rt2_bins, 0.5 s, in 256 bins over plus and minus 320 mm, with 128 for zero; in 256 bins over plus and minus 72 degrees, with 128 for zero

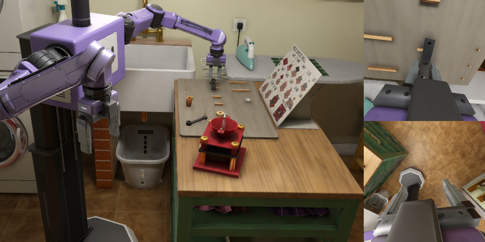R 351 -413 309, 0 0 -100, -21 -98 0, 94. L 359 697 62, 0 0 -100, -96 -29 0, 30. Base. Camera 823 -1181 851, -28 83 -48, 94 34 4

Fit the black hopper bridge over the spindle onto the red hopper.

0 128 128 128 128 128 128 0 127 128 118 128 128 129 148 128 128 128
